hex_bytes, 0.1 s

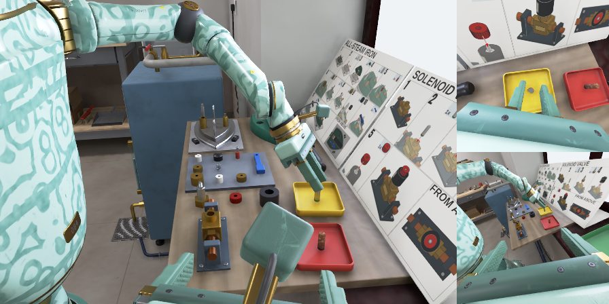R 10 229 218, 16 36 92, 98 4 -19, 110. L 177 408 658, 50 83 -24, -42 0 -91, 30. Camera 465, -2 45 90, 100 5 0

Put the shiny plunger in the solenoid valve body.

8008008008008008000007CC802841800800800C32
